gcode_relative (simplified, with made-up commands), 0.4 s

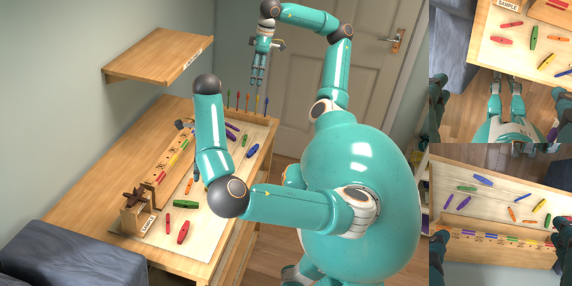R 309 -377 397, 12 9 -99, -7 99 8, 126, tips 0 -75 146, 12 74 147, -12 74 147. L 434 68 331, 0 0 -100, 0 -100 0, 126, tips 0 75 145, 12 -74 147, -12 -74 147. Base. Camera 334 991 1063, 6 -81 -59, -99 -11 4

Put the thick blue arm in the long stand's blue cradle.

T1 G91 G1 X13.9 Y-19.4 Z-53.3 A1.0 B0.1 C9.4 S126.1
